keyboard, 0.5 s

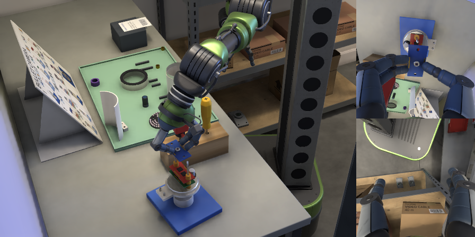R 210 1246 1881, -6 99 -15, -91 -12 -39, 126, tips 0 -75 146, 12 74 147, -12 74 147. L -37 850 918, 0 100 0, -84 0 -54, 24, tips 0 20 129, 12 -20 131, -12 -20 131. Base. Camera 1902, -3 63 77, 100 4 0

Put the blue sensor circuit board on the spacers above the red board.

L> d6 f19 s6 k1 j2 x15
